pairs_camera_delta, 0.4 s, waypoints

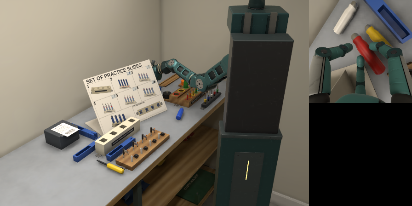R -48 -101 2053, -43 63 65, 84 55 2, 32, tips 0 -28 152, 27 15 155, -12 7 148. Base. Camera 922, -2 -89 -46

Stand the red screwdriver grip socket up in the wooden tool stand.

position x=+105 y=+4 z=-100 rotation rx=-14.1 ry=-16.7 rz=-7.6 grip=-15 thumb thumb_x=+0 thumb_y=+0 thumb_z=+0 index index_x=-6 index_y=-4 index_z=-2 middle middle_x=+5 middle_y=-3 middle_z=-3 | base forward=+0 left=+0 turn_left=+0.0
